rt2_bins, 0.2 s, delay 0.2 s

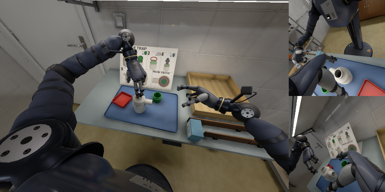R 473 21 203, -41 88 -25, 91 43 0, 92, tips 15 -7 125, 24 100 125, 6 100 125, -10 40 66, -21 39 60. L 424 258 192, -1 12 -99, 50 86 10, 96, tips 15 12 123, 24 -105 124, 6 -106 125, -10 -40 66, -21 -39 60. Camera 121 37 533, 60 31 -74, 46 -89 0

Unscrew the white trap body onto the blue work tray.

0 128 128 128 128 128 128 10 128 128 128 128 128 128 128 128 128 128 128 128 128 128 128 129 123 126 122 130 100 0 128 128 128 128 128 128 128 128 128 128 128 128 128 128 128
